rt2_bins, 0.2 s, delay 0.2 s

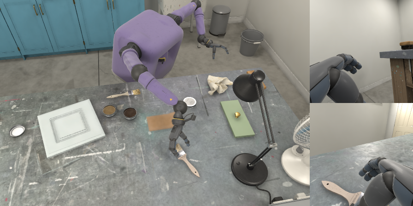R 725 -603 959, 61 -18 -77, -22 -97 5, 68, tips 17 -2 106, 26 82 107, 7 82 107. L 492 367 841, 66 -39 -64, -74 -47 -48, 83, tips 17 15 102, 26 -96 105, 7 -96 105. Camera 1020 -1233 2010, -40 56 -73, 81 58 -1

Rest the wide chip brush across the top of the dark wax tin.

0 127 129 117 127 127 126 44 128 128 128 128 128 128 128 128 128 128 128 128 128 128 128 0 128 128 128 128 128 128 128 128 128
